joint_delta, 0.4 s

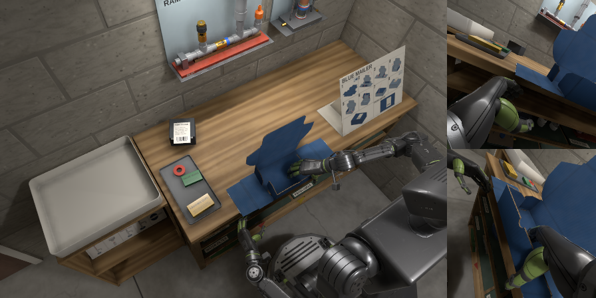R joints 46 43 -79 120 28 -54 37, 385 -51 792, 7 4 -100, 70 71 8, 96, tips 15 -12 123, 21 105 124, 4 106 125, -12 107 122, -28 105 102. L joints -29 13 12 96 117 -37 -41, 345 225 733, 42 -83 -37, -91 -38 -19, 62, tips 15 -8 124, 21 -85 126, 4 -85 125, -13 -85 122, -27 -88 109. Torso joints 408. Base. Camera 98 551 1990, 43 -28 -86, -53 -85 0

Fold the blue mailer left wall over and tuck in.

R511484486472537483484499t500499499i500500500m501503502r500499500l500500500 L497504497512492514513500t500500500i500500500m500500500r500500500l500500500 B500500500
